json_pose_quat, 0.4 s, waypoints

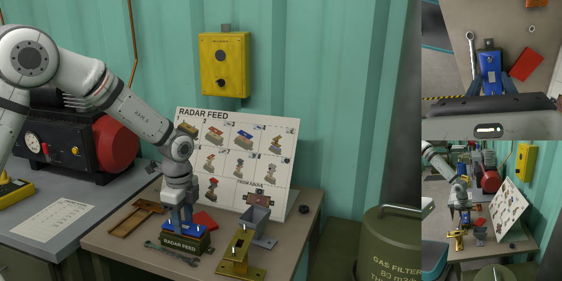R 553 -54 64, 1 0 -100, 95 32 1, 43. Camera 68 -677 612, 64 67 -38, 71 -71 -5
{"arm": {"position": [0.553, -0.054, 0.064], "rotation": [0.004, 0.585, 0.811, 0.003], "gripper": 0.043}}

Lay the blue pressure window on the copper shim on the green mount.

{"arm": {"position": [0.553, -0.054, 0.061], "gripper": 0.054}}
